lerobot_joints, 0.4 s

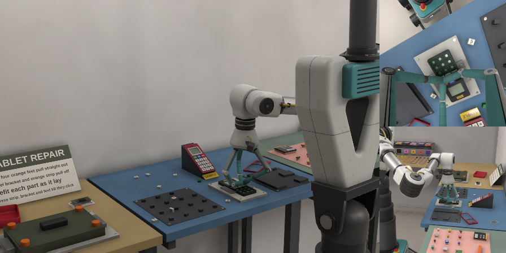R joints 57 43 -72 130 63 -99 52, 443 -112 -7, 2 1 -100, 88 48 2, 0, tips 0 -3 163, 5 3 163, -5 3 164. Torso joints 322. Base. Camera -651 942 608, 76 -59 -26, -62 -79 -1
{"j1.pos": 56.8, "j2.pos": 43.2, "j3.pos": -72.4, "j4.pos": 130.2, "j5.pos": 63.2, "j6.pos": -99.4, "j7.pos": 51.7, "grip.pos": 0, "thumb_x.pos": 0.0, "thumb_y.pos": -3.2, "thumb_z.pos": 163.0, "index_x.pos": 4.8, "index_y.pos": 2.6, "index_z.pos": 163.5, "middle_x.pos": -4.7, "middle_y.pos": 2.7, "middle_z.pos": 163.7, "t1.pos": 322.1, "forward.pos": 0.0, "left.pos": 0.0, "turn_left.pos": 0.0}

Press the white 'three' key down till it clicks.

{"j1.pos": 58.9, "j2.pos": 41.3, "j3.pos": -70.9, "j4.pos": 129.4, "j5.pos": 66.8, "j6.pos": -101.9, "j7.pos": 54.0, "grip.pos": 13, "thumb_x.pos": 0.0, "thumb_y.pos": -21.5, "thumb_z.pos": 168.8, "index_x.pos": 14.9, "index_y.pos": 8.4, "index_z.pos": 167.5, "middle_x.pos": -14.8, "middle_y.pos": 8.4, "middle_z.pos": 167.7, "t1.pos": 321.5, "forward.pos": -0.2, "left.pos": 0.0, "turn_left.pos": 0.0}
